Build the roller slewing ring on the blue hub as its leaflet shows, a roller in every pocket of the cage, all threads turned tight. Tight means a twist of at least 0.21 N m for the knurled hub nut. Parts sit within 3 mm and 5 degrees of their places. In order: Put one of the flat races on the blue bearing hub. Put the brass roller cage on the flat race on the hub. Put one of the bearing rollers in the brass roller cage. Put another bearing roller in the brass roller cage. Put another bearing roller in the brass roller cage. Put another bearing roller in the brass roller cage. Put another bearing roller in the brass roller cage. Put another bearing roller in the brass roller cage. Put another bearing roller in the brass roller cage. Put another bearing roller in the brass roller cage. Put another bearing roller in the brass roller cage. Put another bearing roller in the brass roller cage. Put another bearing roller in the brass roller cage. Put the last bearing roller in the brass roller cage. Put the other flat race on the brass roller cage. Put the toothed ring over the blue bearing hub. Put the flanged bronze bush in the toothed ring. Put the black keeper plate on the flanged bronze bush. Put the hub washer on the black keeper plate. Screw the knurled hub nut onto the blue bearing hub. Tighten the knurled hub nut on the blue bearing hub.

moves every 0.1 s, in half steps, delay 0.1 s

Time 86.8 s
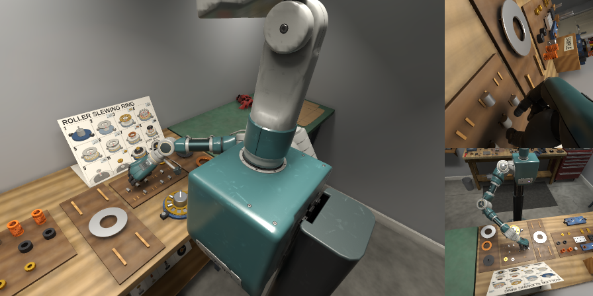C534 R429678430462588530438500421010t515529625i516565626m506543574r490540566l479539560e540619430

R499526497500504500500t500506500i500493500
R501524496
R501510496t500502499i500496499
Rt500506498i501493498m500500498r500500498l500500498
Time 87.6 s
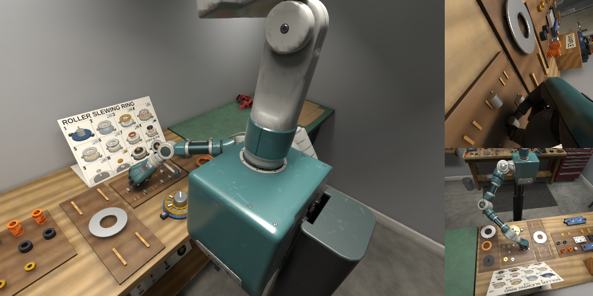C534 R429682430462587530437499423002t515534624i516558626m506544571r490540563l479539557e540620429

Rm500500497l501501498
R501502498
R501498498t501506499m500500497r500501498l500501498
R501486496
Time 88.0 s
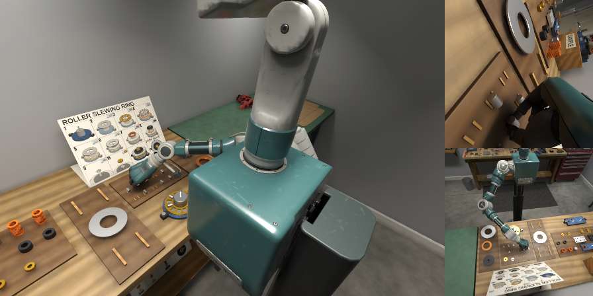C534 R429682430462587530437499423002t515534624i516558626m507544568r490540561l479540555e540620429

R506472494500502500500
R523466482498510499500t501504499i501496499r499501500
R543470470497520497500m500500501
R562476457495530496500
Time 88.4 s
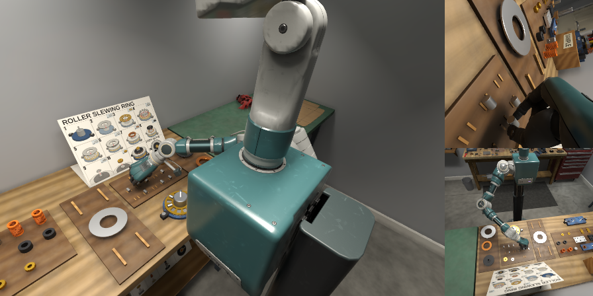C534 R432677428464588531433499426003t515534624i516559626m507544566r490541559l479541554e546618431

R570480451493534496500r500500501l500500501
R573482448493536496500
R573484450493536496500
R572484452492536498500
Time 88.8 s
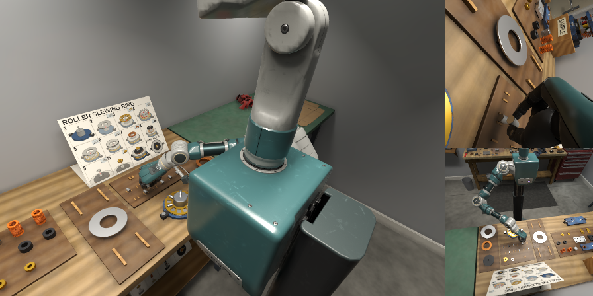C534 R447673419474590534417498444003t516534624i516559626m507544567r490541560l478541555e560619430

R572482452492536498500t500505499i500495498
R570482451493536496500t500507498i500493498r500500499l500500499
R570484451491536495500m500500499
R570484451491536495500i501494498
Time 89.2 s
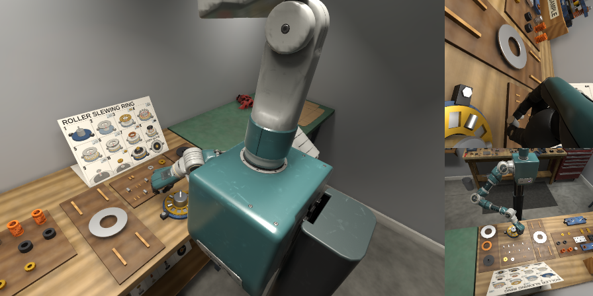C534 R462670409485593534406497467002t515534624i516558626m507544567r490541560l478541554e571623425

R572486454493536496500
R562500459495532496500
R548520467495524496500e528510479
R526538479497514497500e518508485
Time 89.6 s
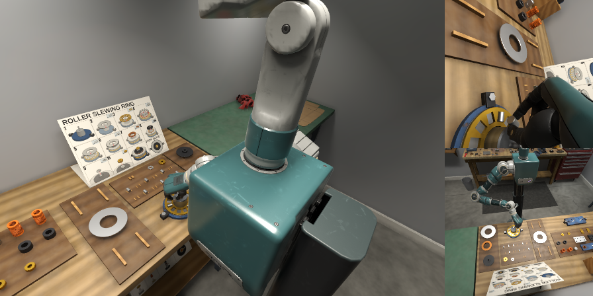C534 R476669400495595532401498490002t515534624i516559626m507544567r490541559l478541554e579625420

R509544490t501505499i501495499e511508487
R501530496m500500501l501500500
R501512498r500500501
Rt500505499l501500501
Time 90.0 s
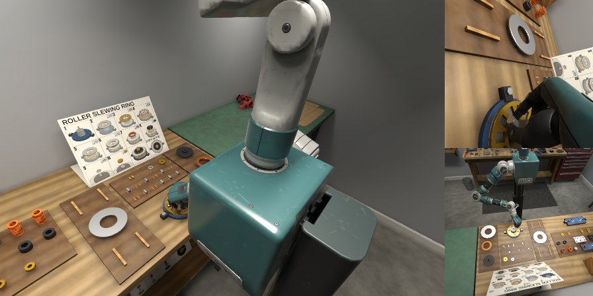C534 R478676399497595531400499494002t516534624i516559626m507544567r490541559l478541554e580627418

hold
R499500496
R497506495503506499500
R498510493504512499500
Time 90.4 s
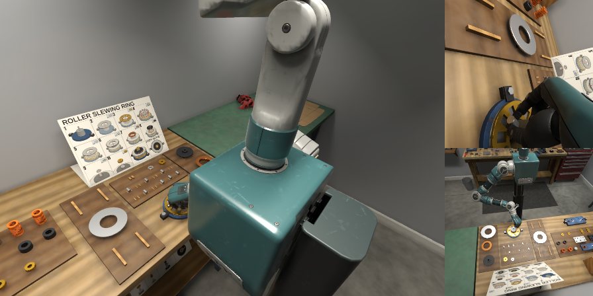C534 R478676399497595531400499494002t515534625i516559626m507544567r490541560l479541555e580628417

R498510493
R499508496
R499504502500502500500
R501502503502502501500
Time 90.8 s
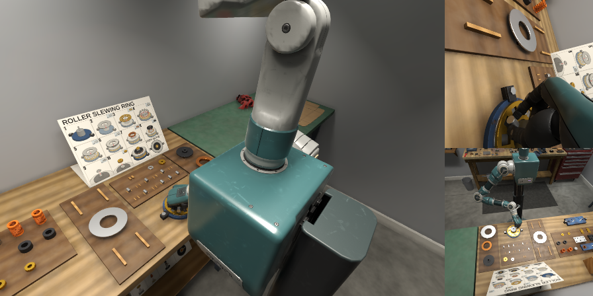C534 R478678398499595533400499500002t515534625i516559626m507544567r490541560l479541555e579630415

R501500498510500501500
R500500494519500500500
R499502491523500501500
R501504492521500500500
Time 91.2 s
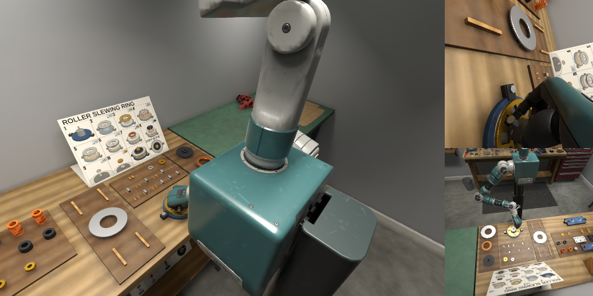C534 R478678399499591540400499500002t515534625i516559626m507544567r490541560l479541555e578633413

R502502494515500500500
R501502496
hold
hold
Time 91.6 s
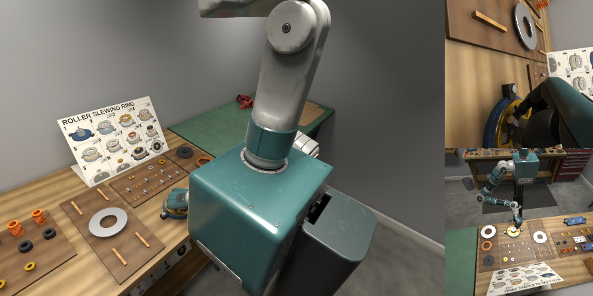C534 R478679398499588548400499500002t515534625i516559626m507544567r490541560l479541555e578635411

Rt500502499i500497499
Rt501500500i501500500
Rt500499500i500501500
Rt500499500i500502500
Rt500498500i500503500
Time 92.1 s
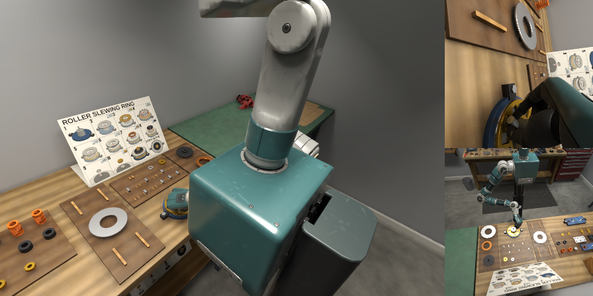C534 R478678398499588548400499500004t515533625i516559626m507544567r490541560l479541555e578635411

Rt500497500i500504500
Rt500496500i499507500m500500502r500500502l500500502
Rt500498500m500499503
Ri499506500m500499504
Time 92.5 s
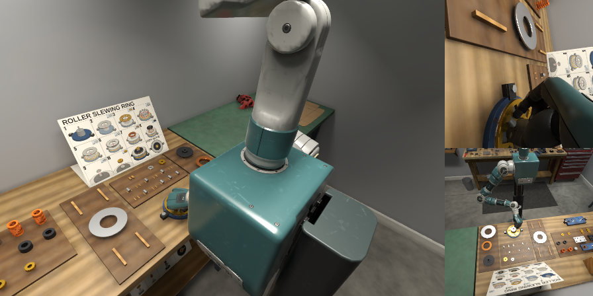C534 R478679398499588548400499500009t515529625i516563625m507544569r490541561l479540556e578635411

Ri499503500m500499504r500500502l500500502
R499488496i500499500r500500502
R500470494
R501442492i500497500m499501501r500500502l500499501
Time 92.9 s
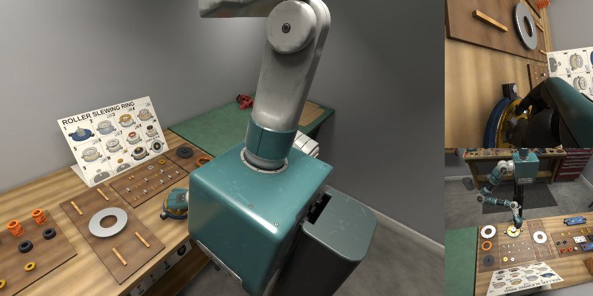C534 R478677398499588548400499500011t515529625i515566626m507543573r490541564l478540558e578634411

R501416490m499501501
R497412495499496497500r500499501
R493426508493492496500r500499501l501499501
R489458528487484494500
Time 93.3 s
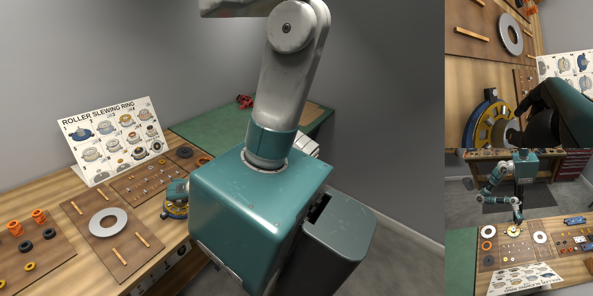C534 R478662397499588547400499498010t515529625i515564626m506543574r490541565l478539559e574632416

R482492549482476490500
R480516561478472489500
R477522564476470488500
R477522564476470490500
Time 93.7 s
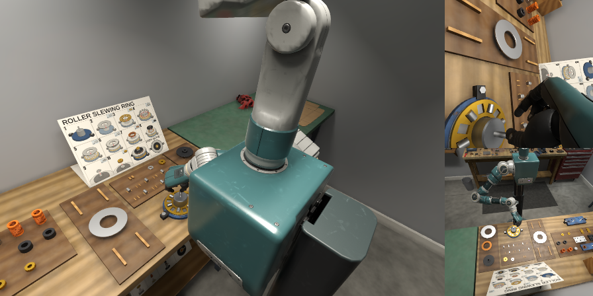C534 R475661408498594535402505481010t515529625i515564626m506543574r490540566l479539560e576620425

R475520564474470490500
R477520564474472490500
R477522564476472490500
R477522564476470490500
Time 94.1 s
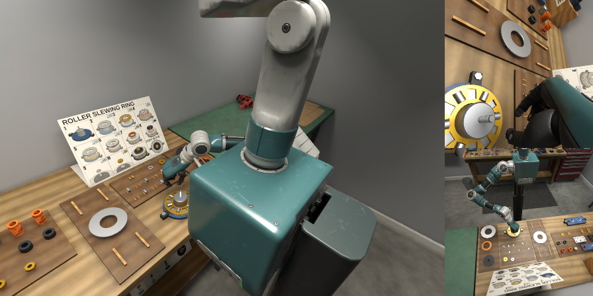C534 R470666421501598518409508460010t515529625i515564626m506543574r490540566l479539560e571614431

R476522562476468488500
R476522562476470488500
R474524561476470488500
R476522562476470490500
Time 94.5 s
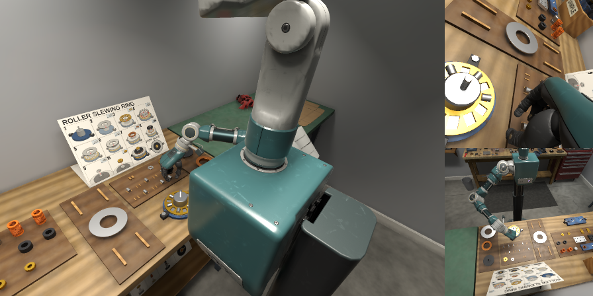C534 R465671434507600501420506440010t515529625i515564626m506543574r490540566l479539560e556616432

R477522560478470491500
R482524551482476492500
R487528534487484494500
R494526519495490496500
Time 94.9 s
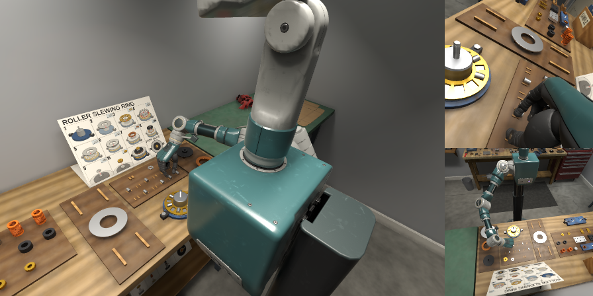C534 R460676446514598487434499425010t515529625i515564626m506543574r490540566l479539560e535616431

R500516506
hold
hold
hold
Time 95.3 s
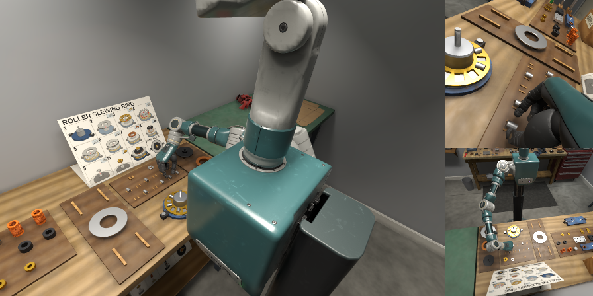C534 R460678447515598486436499423010t515529625i515564626m506543574r490540566l479539560e532615430

R501514498501500498500t500506500i501495500
R501526498
R499522497500498500500t500506500i501494500
R501508498t500504499i500496499l500500499
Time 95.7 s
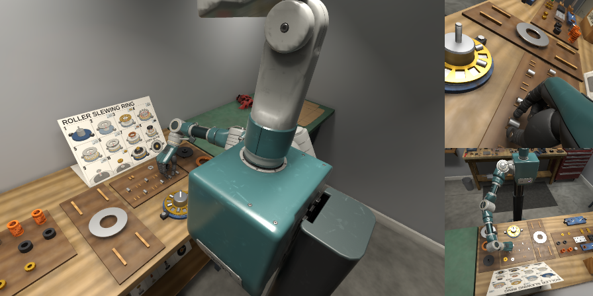C534 R460682448516598486436500423004t515534625i516560626m506544574r490540566l479539560e529616429

R501504496500500500500t499507498i500494498m500500497r500500497l500500498
Rl500500497
Rt499507498i501493498m500500497r500500497
Rm500500497r500500497l501501497
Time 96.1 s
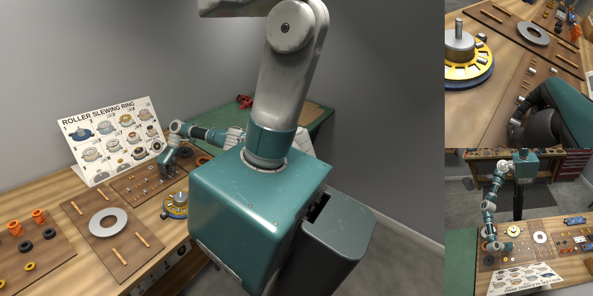C534 R460682448516598486436500423002t516534625i516559625m506544571r490540563l479539557e529616429

Rm500500497r500500497
R501502496m500500497
Rm500500497r500501498l500501498
R501498496
R502484494
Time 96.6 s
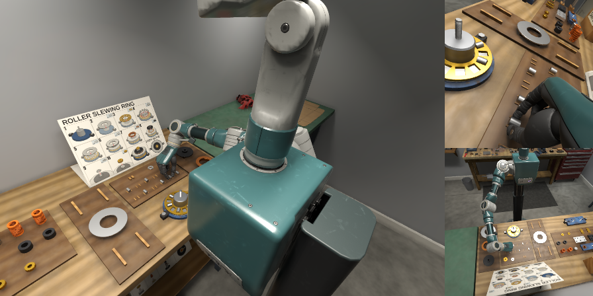C534 R460682448516598486436500423002t516534625i516559625m506544567r490541560l479540554e529616429

R502470494500502500500
R511468485504512501500i501495499r499501499
R522478471506526502500t501506499r499501500l500500501
R530488459507534504500m500500501e604510510
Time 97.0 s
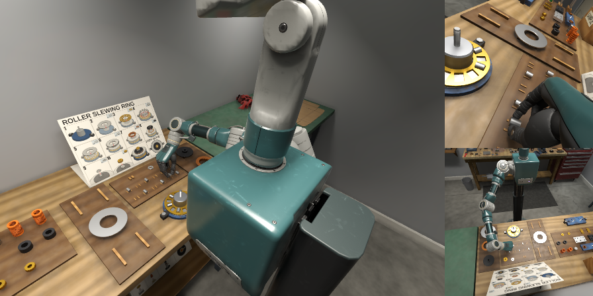C534 R461678446515598487432501426002t514535625i516559626m506544567r490541559l479541553e540617431

R529490457507538504500r500500501
R529492455507538504500
R527492456507538504500
R529494457509538505500t500504499i500496499m500500501r500500501
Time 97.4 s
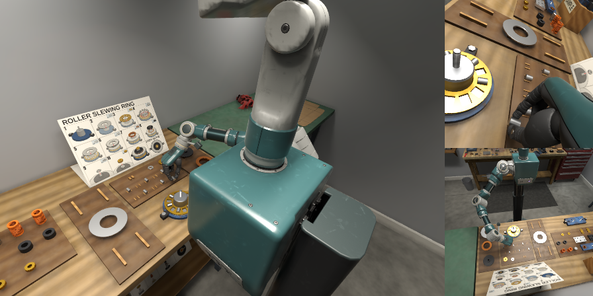C534 R467676438509599489415502447002t515535625i516559626m506544568r490541560l478541554e560617431

R529494457509540505500l500499501
R529494455507540504500t501503499i500497499m500500502r500500502l500499502
R527494454507538504500m500500502
R527494456507538504500t501502499m500500503r500499502l501500502
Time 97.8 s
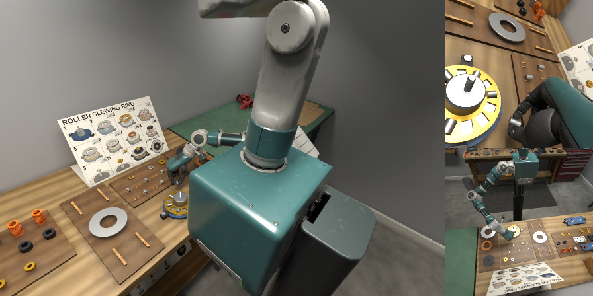C534 R473675429503600494404501473002t515535625i516560626m506544569r490541562l478540556e575614430

R526496458507536504500t500503499
R521502467505528504500t501506498i501494498m500500501l501500500
R514510477504520501500t501507498m500500498r500501498l500500499
R506510487m500500497l500500498
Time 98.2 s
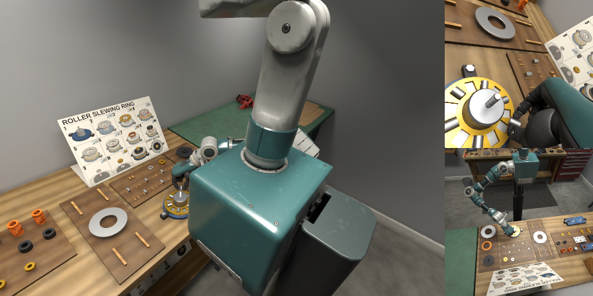C534 R477675422499600498400499495002t515535625i516559626m506544571r490540563l479540557e583613427

Rt500505499
Rr500500499
hold
R501500498500502500500t501506498
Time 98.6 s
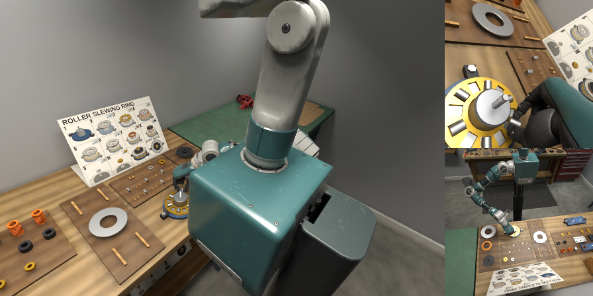C534 R478676421499600498400499498002t515534625i516559625m506544569r490541561l479540555e583613427

R501506498499510502500
R503512499501516504500
R503512499501512503500
R501508498
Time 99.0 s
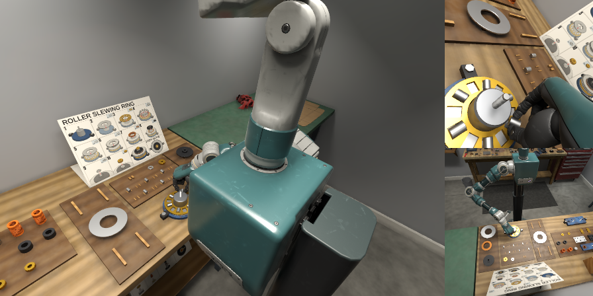C534 R478678422498600498400498506002t515534624i516559625m506544568r490541561l479540555e584614425

R497504495
R499502491498500499500
R502500494492500499500
R502500501483500501500
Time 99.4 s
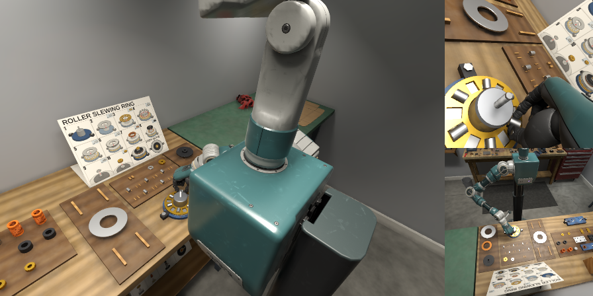C534 R478679421498600497400498506002t515534624i516559625m506544568r490541561l479540555e584615425

R501502504477500499500
R499502504479500500500
R499502502487500500500
hold
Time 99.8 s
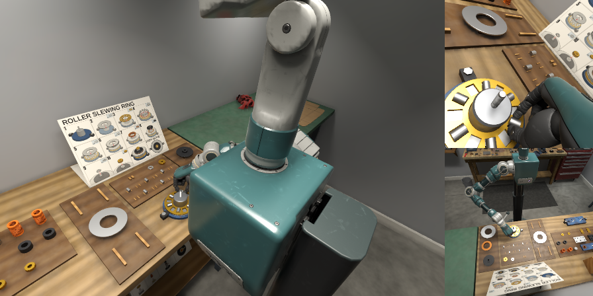C534 R478679422498599483400499507002t515534624i516559625m506544568r490541561l479540555e583613426

hold
R499502496500500500500
Rt500504499i500496499
Rt500502500i500499500
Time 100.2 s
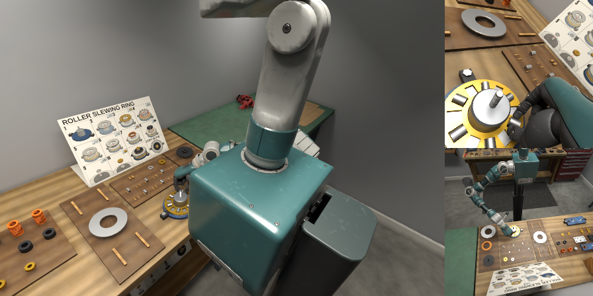C534 R478679422498598482400499507002t515534624i516559625m506544568r490541561l479540555e583613426

Rt500499500i500501500
Ri500501500
Rt500498500i500502500
Rt501497500i500502500
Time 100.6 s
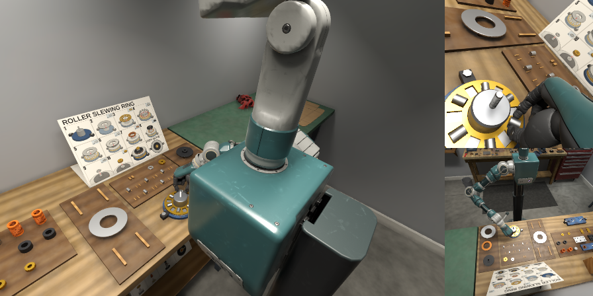C534 R478679422498598482400499507004t515533624i516561626m506544568r490541561l479540555e583613427

Rt501495500i500503500
Rt500495500
Rt500494501
Ri500502500
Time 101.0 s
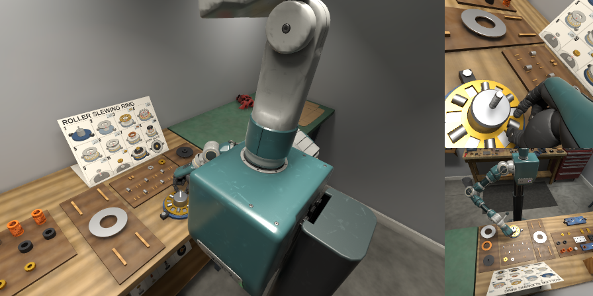C534 R478679422498598482400499507008t516531624i516563626m506544568r490541561l479540555e583613426

R501498498i499502500
R502484501t500496500
R500470506
R489462509506494502500t500501500m500500502r500500502l500500502
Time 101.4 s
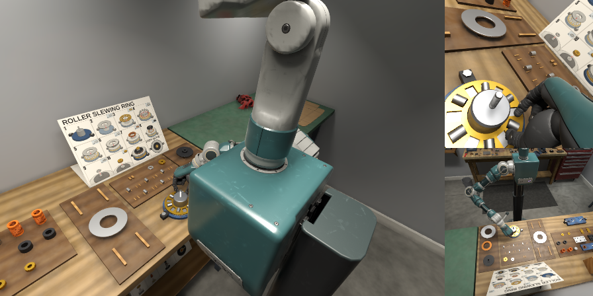C534 R478677422498598482400499507013t516527625i515564626m506544568r490541561l479540555e584612427

R477468512511486504500m500499503r500499503
R465482512517478507500t500503500m500499504
R458496512518472508500r500500502l500500502
R457504509520470509500t499501500m500500502r500500502
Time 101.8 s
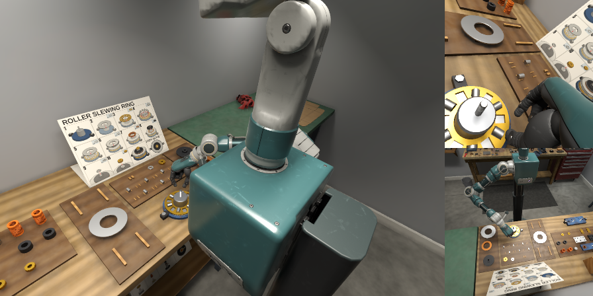C534 R473672426496599490400495495011t516528625i515565626m506543572r490540563l478540557e578613429

R456504511520472509500i500499500m500501502r500500502
R457504509520472511500l501500501
R456502511522472511500
R456502511522472509500
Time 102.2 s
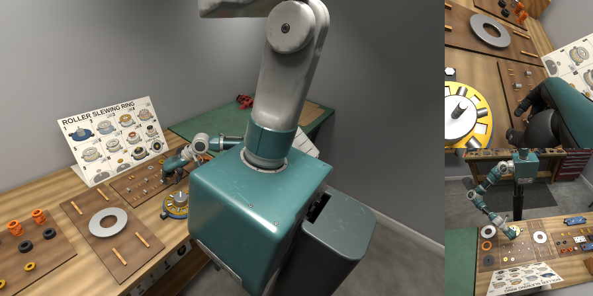C534 R463673429490599503404491473010t515529625i515564626m506544574r490540565l479539559e571617429

R456504511520472509500
R457504509520470509500
R456504511522470509500
R456504511522470509500
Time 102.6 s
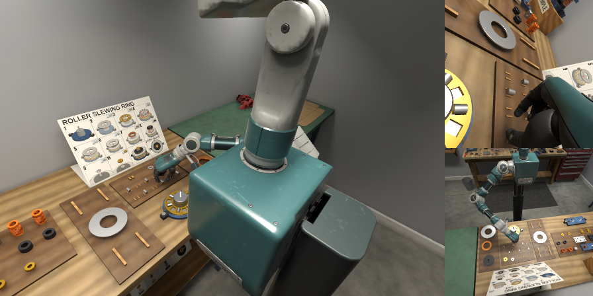C534 R454674432482597515412491453010t515529625i515564626m506544574r490540566l479539559e562619430

R456504511520472511500
R456502511520472511500
R458504512520472509500
R458504512522472509500
